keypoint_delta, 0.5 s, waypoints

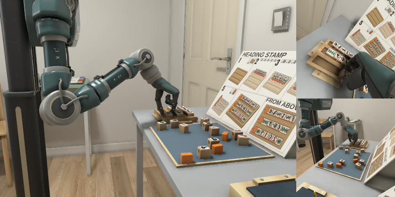R 73 225 859, -1 100 2, 98 1 19, 11, tips 14 29 124, 15 64 125, 7 45 63, -10 43 56, -22 42 51. Base. Camera 263, 0 20 98, 100 0 0

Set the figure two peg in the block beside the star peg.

R499500500495500498504500500t500497500i500503500m500500500r500499500l501499501 B500500500
